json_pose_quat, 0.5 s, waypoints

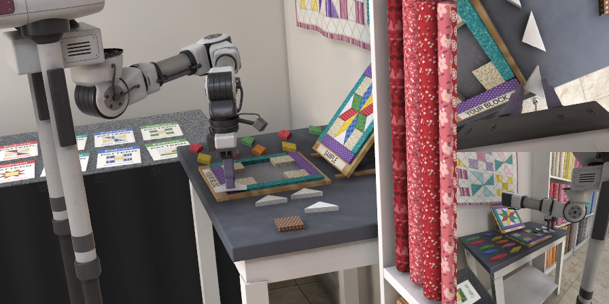R 463 -242 58, 0 0 -100, -39 -92 0, 37. Base. Camera -121 -1822 619, 33 90 -28, 92 -37 -9
{"arm": {"position": [0.463, -0.242, 0.058], "rotation": [0.000, 0.980, -0.199, 0.000], "gripper": 0.037}, "base": [0.000, 0.000, 0.000]}

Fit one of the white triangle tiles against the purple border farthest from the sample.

{"arm": {"position": [0.506, -0.163, 0.068], "rotation": [-0.001, 0.846, -0.533, 0.000], "gripper": 0.033}, "base": [0.000, -0.001, 0.000]}
